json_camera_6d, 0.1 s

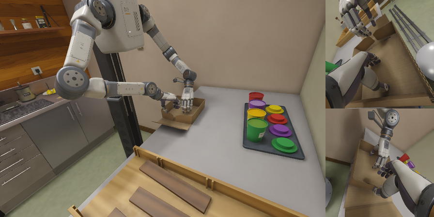R 48 1 877, 25 80 55, 78 -50 37, 45, tips 15 17 124, 21 77 125, 4 77 125, -12 78 122, -27 80 109. L 159 -3 1005, 13 87 47, 34 -49 80, 78, tips 16 0 125, 21 -92 125, 4 -93 124, -13 -94 121, -27 -94 107. Base. Camera 512, -13 -87 -48
{"right": {"position": [0.048, 0.001, 0.877], "rotation": [-0.570, -0.338, 0.749, 0.783, -0.500, 0.370], "gripper": 0.045, "thumb": [0.015, 0.017, 0.124], "index": [0.021, 0.077, 0.125], "middle": [0.004, 0.077, 0.125], "ring": [-0.012, 0.078, 0.122], "little": [-0.027, 0.080, 0.109]}, "left": {"position": [0.159, -0.003, 1.005], "rotation": [-0.930, -0.055, 0.363, 0.342, -0.485, 0.804], "gripper": 0.078, "thumb": [0.016, 0.000, 0.125], "index": [0.021, -0.092, 0.125], "middle": [0.004, -0.093, 0.124], "ring": [-0.013, -0.094, 0.121], "little": [-0.027, -0.094, 0.107]}, "base": [0.000, 0.000, 0.000]}

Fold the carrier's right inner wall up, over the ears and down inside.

{"right": {"position": [0.056, 0.003, 0.875], "rotation": [-0.707, -0.271, 0.653, 0.664, -0.571, 0.483], "gripper": 0.045, "thumb": [0.016, 0.017, 0.124], "index": [0.021, 0.078, 0.125], "middle": [0.004, 0.077, 0.125], "ring": [-0.012, 0.078, 0.122], "little": [-0.027, 0.080, 0.109]}, "left": {"position": [0.162, 0.010, 1.022], "rotation": [-0.931, -0.063, 0.361, 0.343, -0.494, 0.799], "gripper": 0.076, "thumb": [0.015, -0.001, 0.125], "index": [0.021, -0.092, 0.125], "middle": [0.004, -0.092, 0.126], "ring": [-0.013, -0.094, 0.121], "little": [-0.028, -0.095, 0.107]}, "base": [0.000, 0.000, 0.000]}
